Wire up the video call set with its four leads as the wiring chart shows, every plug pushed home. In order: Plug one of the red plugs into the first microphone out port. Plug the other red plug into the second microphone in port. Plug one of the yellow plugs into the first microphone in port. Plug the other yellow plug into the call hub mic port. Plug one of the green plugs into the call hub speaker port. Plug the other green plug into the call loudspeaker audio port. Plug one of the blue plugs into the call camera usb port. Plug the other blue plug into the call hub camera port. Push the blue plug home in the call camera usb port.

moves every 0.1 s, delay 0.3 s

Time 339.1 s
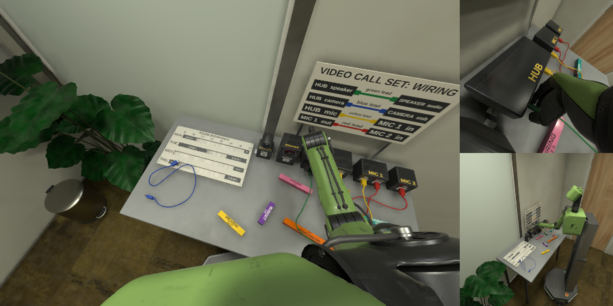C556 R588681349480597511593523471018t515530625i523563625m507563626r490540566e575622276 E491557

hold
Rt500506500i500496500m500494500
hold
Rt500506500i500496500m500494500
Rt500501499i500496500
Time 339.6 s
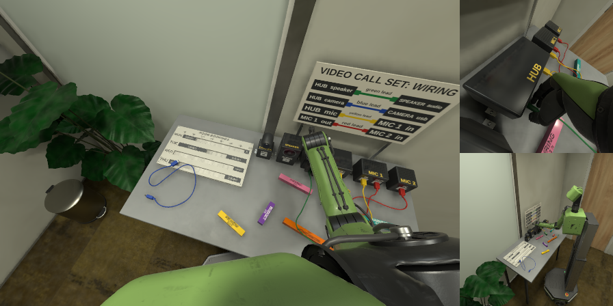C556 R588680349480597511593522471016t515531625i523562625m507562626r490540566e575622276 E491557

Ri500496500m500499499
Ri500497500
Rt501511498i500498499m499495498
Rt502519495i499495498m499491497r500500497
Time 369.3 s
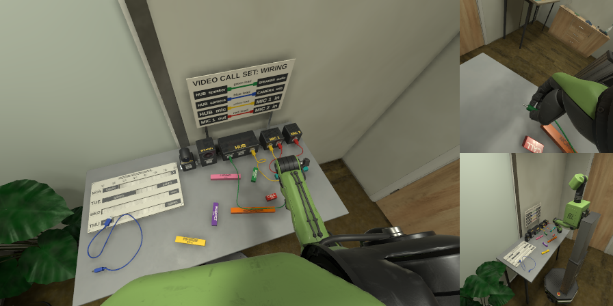C556 R564689320502596528538525411007t515534624i524555625m506556625r489543556e561631258 E491557

R498469496510486501500
R498467496510487500500
R499466496511487499500
R499469497510489499500
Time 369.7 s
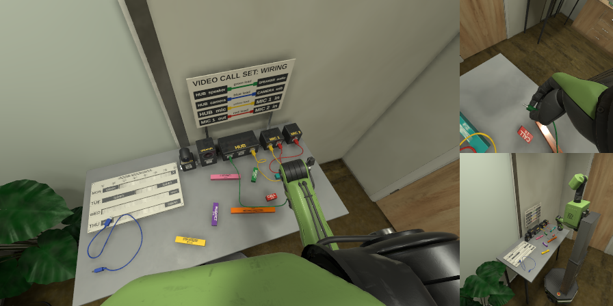C556 R563675319492590542554540425007t515534624i524555625m506556625r489543556e566631247 E491557

R500477498507494499500
R500488499504498500500
R500495500501499500500
hold
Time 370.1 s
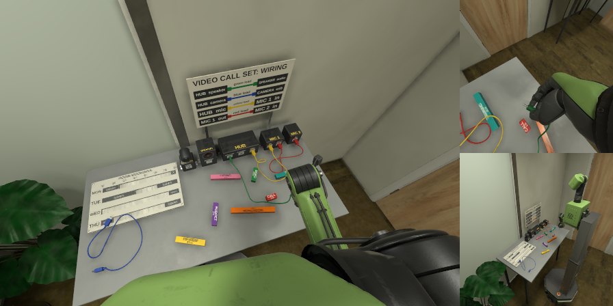C556 R562662318486584553564548440007t515534624i524555625m506556625r489543556e571629240 E491557

R500500500500500500500
hold
hold
R499500500 B500500504
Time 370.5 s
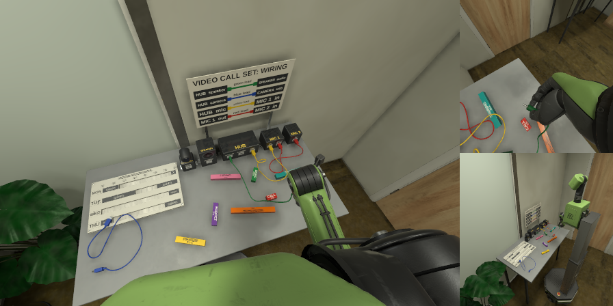C556 R562661318485583554565549442007t515534624i524555625m506556625r489543556e571629240 E491557

B500500513
B500500523
B500500533
B500500542
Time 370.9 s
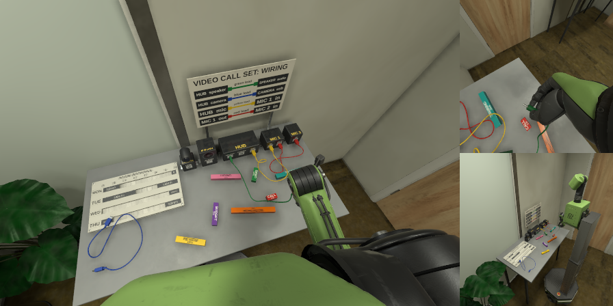C556 R562661318485583554565549442007t515534624i524555625m506556625r489543556e571629240 E491557

B500500550
R499500501 B500500557
B500500563
B500500568
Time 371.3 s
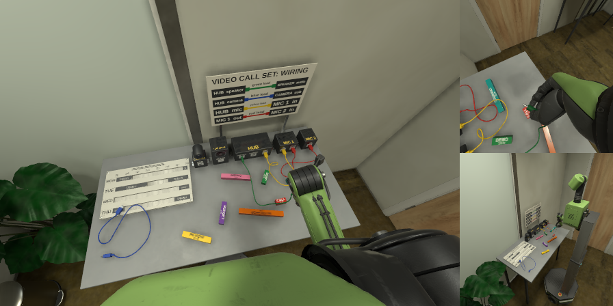C556 R562661318485583554565549442007t515534624i524555625m506556625r489543556e571629240 E491557

B500500573
B500500577
B500500579
B500500581
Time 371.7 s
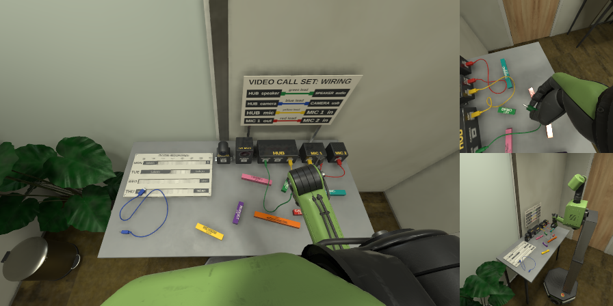C556 R562661318485583554565549442007t515534624i524555625m506556625r489543556e571629240 E491557

Rt499511497 B500500581
B500500581
B500500578
B500500576
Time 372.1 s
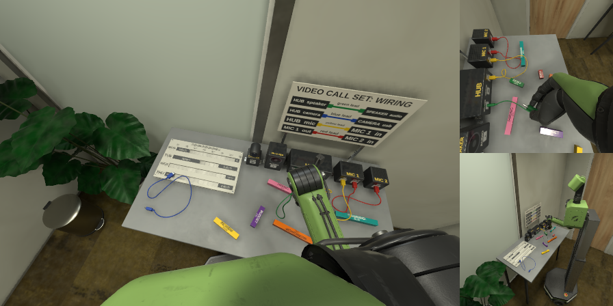C556 R562661318485583554565549442007t514534624i524555625m506556625r489543556e571629240 E491557

B500500571
B500500566
B500500559
B500500552
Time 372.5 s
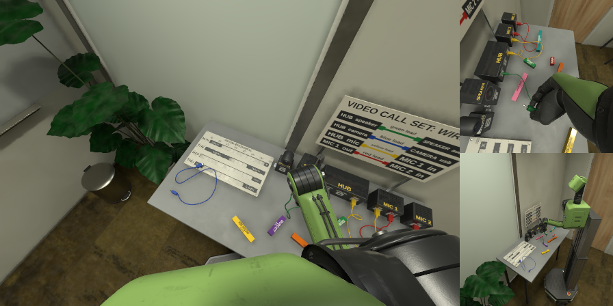C556 R562661318485583554565549442007t514534624i524555625m506557625r489543556e572629238 E491557

B500500544
B500500536
R500500499 B500500527
B500500517
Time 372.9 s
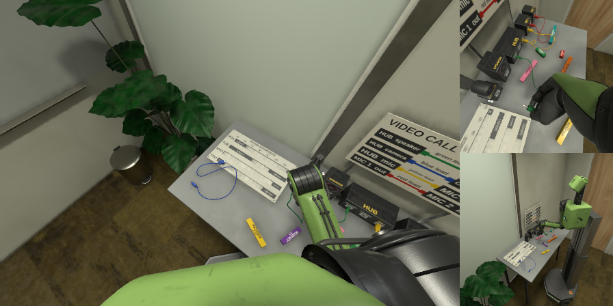C556 R562661318485583554565549442007t514534624i524555625m506557625r489543556e571629240 E491557

B500500508
hold
hold
Rt501511497i499496499 B500500500
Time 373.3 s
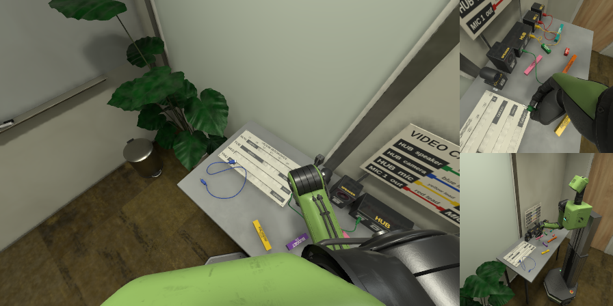C556 R562661318485583554565549442007t514534624i524555625m506557625r489543556e571629240 E491557

hold
hold
R512500482497498496500
R525501464494496492500
R531502457492494490500
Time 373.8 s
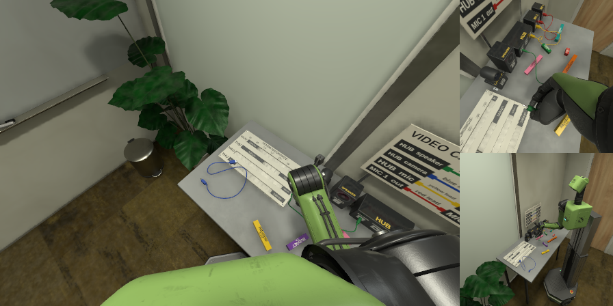C556 R562661318485583554565549442007t514534624i524555626m506557625r489543556e571629240 E491557

R532503458491493490500
R531506462489493490500
R530509468487493490500
R529515475485494491500
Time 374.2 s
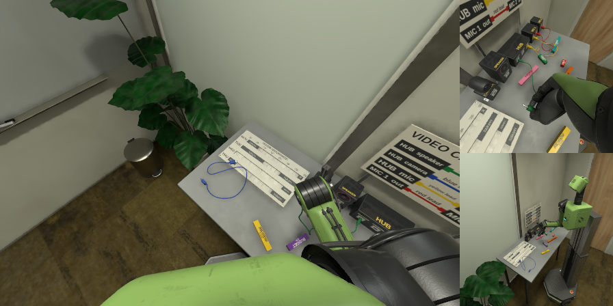C556 R573662303492589545574535443007t514534624i524555626m506557625r489543556e584621228 E491557

R527522484484496494500
R520534499484501497500
R513543513485507500500
R511543521486511500500
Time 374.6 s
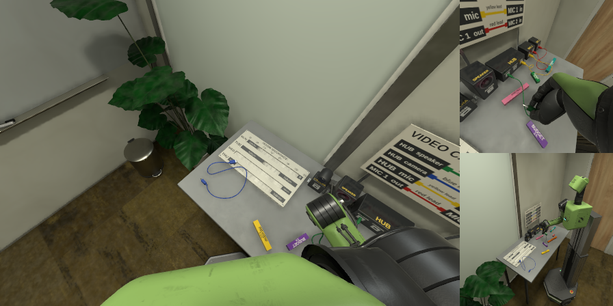C556 R585666290500596529582516445007t514534624i524555626m506557625r489543556e592615223 E491557

R513539523488512500500
R517537521493509500500
R519534518498506500500
R516524512501503500500
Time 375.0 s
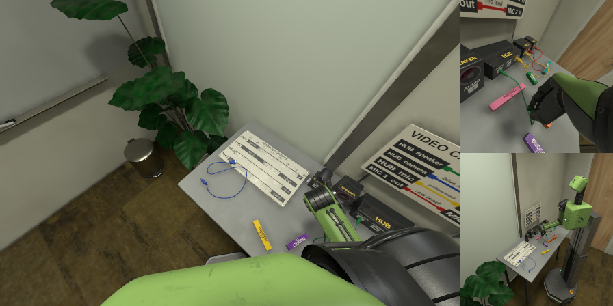C556 R593685294504600504576500435007t514534624i524555626m506557625r489543556e583624241 E491557

R510512507502501500500
R504504502
hold
R500499499501499500500
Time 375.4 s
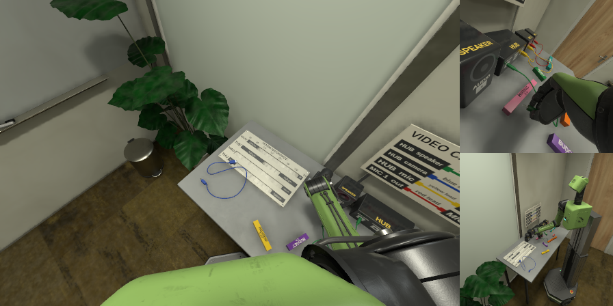C556 R599698301504600500571497429007t514534624i524555626m506557625r489543556e580625251 E491557

hold
R501500500t501512496m500495498
hold
hold
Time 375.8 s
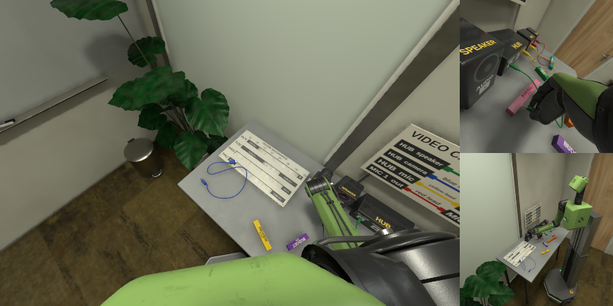C556 R600699301504600501571498430007t514534624i524555626m506557625r489543556e581625250 E491557

hold
hold
hold
R506501510500502499500
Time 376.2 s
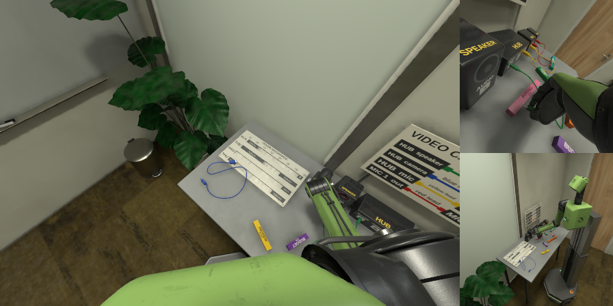C556 R601699302504600501571498430006t514535624i524555626m507557625r489543556e581625250 E491557

R514502519499503499500
R517502523499503499500
R517502523500503499500
R518501521
R517500517500501500500
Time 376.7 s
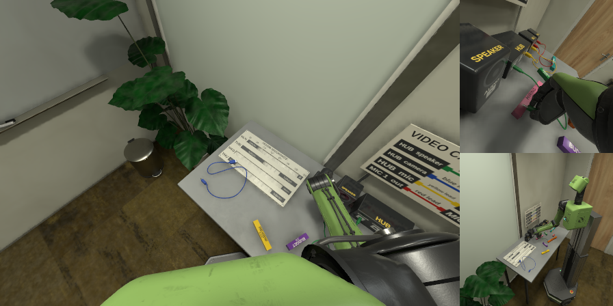C556 R604699307505600500569497428006t514535624i524555626m507557625r489543556e580625259 E491557

R512500512
R507500508
R503500504
hold
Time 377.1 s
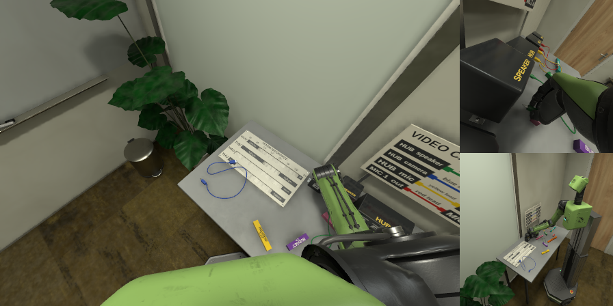C556 R611700315505600500567496426006t514535624i524555626m507557625r489543556e581622269 E491557

hold
R501499501t502513496i499494498m499493497
R502499503t503520492i498491496m499490495
R503499504
R503500503t502521492i498490496m499489495
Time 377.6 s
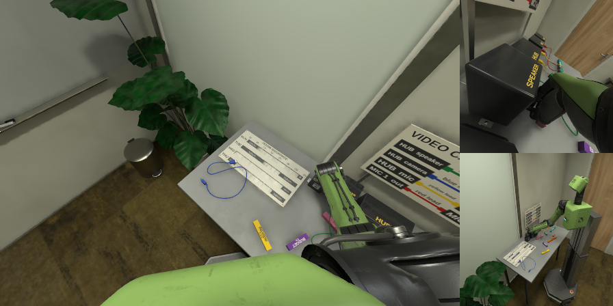C556 R613700317505600500567497426006t514535624i524555626m507557625r489543556e581622270 E491557

R502500502500500500500
R502500502
R502501501
R503501501
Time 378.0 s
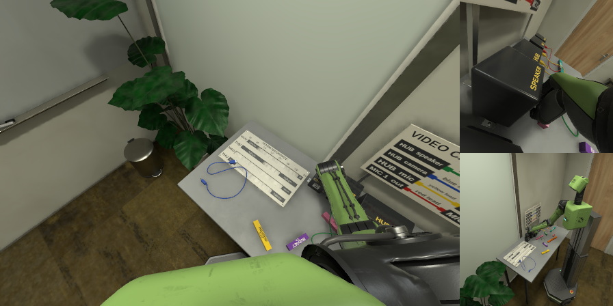C556 R614700318505600500567497426005t514536624i524555625m506556625r489543556e581621271 E491557

R502499500t503519493i498491497m500490496
R500497500t502507497m501496498
R498497501t502507497m500496498r500500501
R498499503t500494503i500500501m501500502r501497510
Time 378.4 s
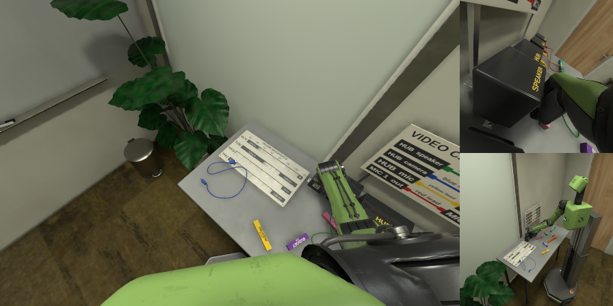C556 R615700318505600500567497426000t515545621i523551624m505551623r489543556e581621272 E491557

R499502503t500497503i500500501
R500503501501500500500
R501501500t500502501i500499500
R501499500t500503499i500498499m500497499
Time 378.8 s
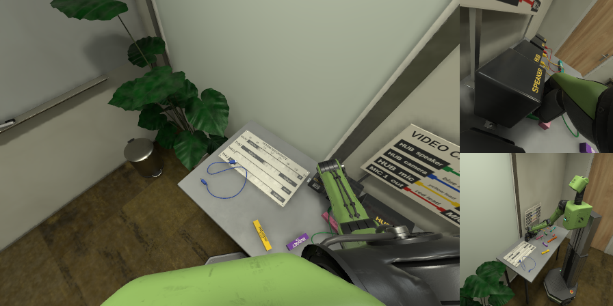C556 R614700319505600501567497426000t515542623i523551625m506551625r490541561e581621273 E491557

Rt501511496i499493498m499494497r500501498
Rt500503499i499497499m499497499r500500497
Rr500500497
Rr500500497
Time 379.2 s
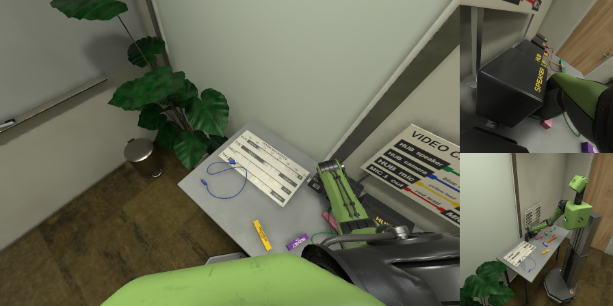C556 R615700320505600501567498426000t515541624i524551625m507551625r490540566e581621272 E491557

Rm500498499
Rr500501498
hold
hold
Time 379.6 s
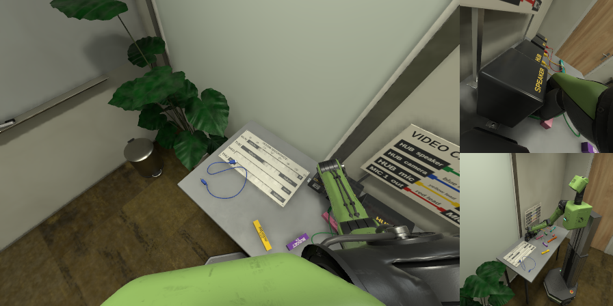C556 R615700319505600501567498426000t515541624i523550625m506550625r490540562e581621272 E491557

hold
hold
hold
hold
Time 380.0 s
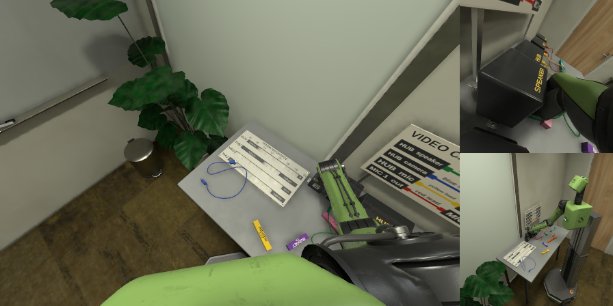C556 R615700319505600501567498426000t515541624i523550625m506550625r490541560e581621272 E491557

hold
hold
R492493492501498498500i500499499m500499499
R484486483503496497500t500497500i501504501m500505500r500500502
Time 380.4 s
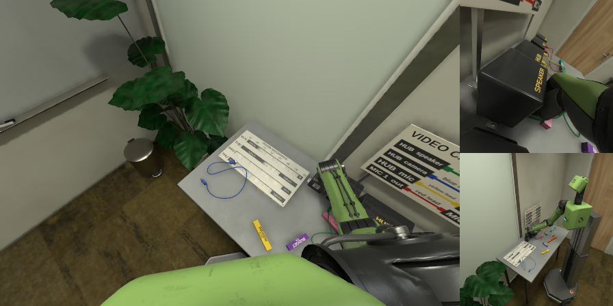C556 R615700319505600501567498426000t515541624i523550625m506550625r490541560e581621272 E491557

R483488479507493497500t500490500i501511501m500512500r500499504
R485494480511492498500t500487500i501514501m500514500r500499505
R482497477512492500500i500512500
R480498475510494502500i499506499r500500502
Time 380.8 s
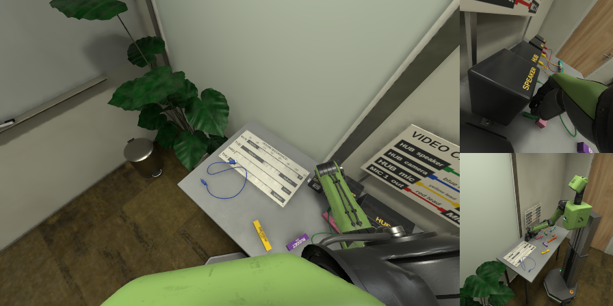C557 R611696315507600505570498429000t515541624i524552626m506552625r490541561e583623259 E491557

R483499480505496502500
R489500488
R494500495
hold
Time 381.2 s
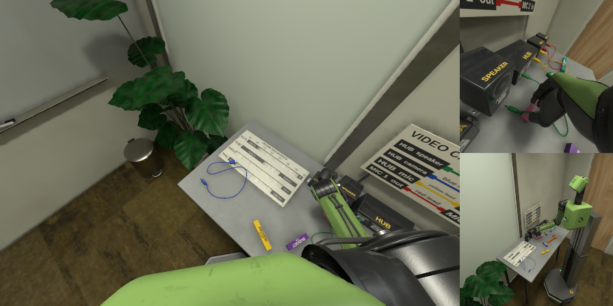C556 R603695306506598521577509437021t515529624i524565625m506565625r490540566e586622241 E491557

hold
hold
R499500500500500500500
hold
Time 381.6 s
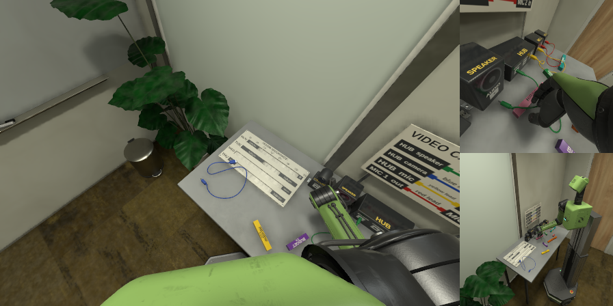C556 R601694303505598521578510438022t515528624i523565625m506565625r490540566e586622240 E491557

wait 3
R500500500 B500500499
B500500490
B500500474
R501500499 B500500458
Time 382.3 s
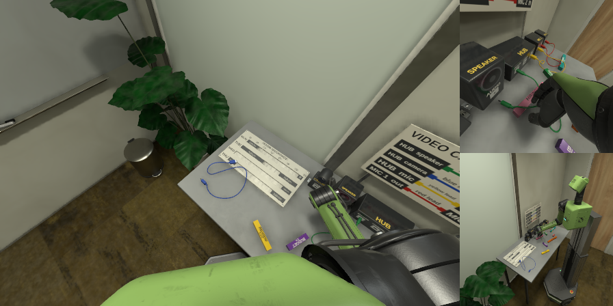C556 R601694303504598521578510438022t515528624i523565625m506565625r490540566e586622240 E491557

B500500451
B500500455
B500500471
hold
